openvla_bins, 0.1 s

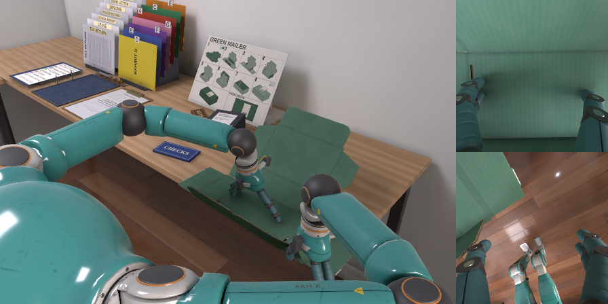R 172 278 884, -2 86 51, 36 48 -80, 126, tips 0 -76 144, 12 78 143, -12 78 143. L 79 151 1152, 19 74 65, 67 39 -64, 126, tips 0 85 140, 12 -82 142, -12 -84 140. Base. Camera 1487, 0 -86 -51

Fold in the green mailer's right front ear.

130 121 139 128 128 128 255 128 119 124 128 133 126 128 134 126 128 128 128 128 128 128 255 128 127 128 128 128 128 128 128 128 128 128 128
